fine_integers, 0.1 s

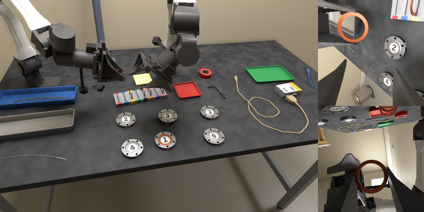R 286 63 977, -2 97 -23, -100 -3 -4, 47. L 330 127 985, 6 -72 -69, 7 69 -72, 72. Camera 908 60 1393, -72 17 -67, 20 98 4
28623,6275,97720,-14173,13302,10801,4728,32969,12718,98497,646,28114,-12051,7244

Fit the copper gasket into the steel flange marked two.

29097,5566,97397,-13806,13481,10946,4539,30495,11581,100289,-70,27801,-14338,7244
